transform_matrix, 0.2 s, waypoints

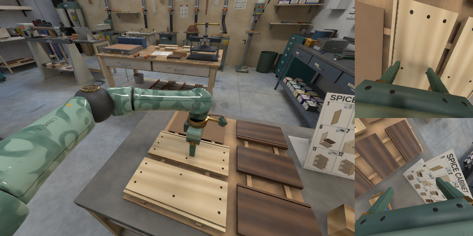R 562 -358 1141, 46 -1 -89, 83 -36 43, 110. L 527 71 929, 0 -1 -100, -100 3 0, 70. Base. Head 18 38. Camera 161 26 1355, 75 24 -61, 31 -95 0
right matrix: 0.319 0.827 0.462 0.562 0.934 -0.357 -0.006 -0.358 0.160 0.433 -0.887 1.141; gripper: 0.110
left matrix: -0.026 -1.000 -0.001 0.527 -1.000 0.026 -0.006 0.071 0.006 0.001 -1.000 0.929; gripper: 0.070
base: 0.000 0.000 0.000
head: 0.313 0.662

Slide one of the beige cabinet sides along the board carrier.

right matrix: 0.320 0.827 0.462 0.563 0.934 -0.356 -0.009 -0.357 0.157 0.434 -0.887 1.141
left matrix: -0.019 -1.000 0.008 0.529 -1.000 0.019 -0.010 0.070 0.009 -0.008 -1.000 0.924
base: 0.000 0.001 0.000
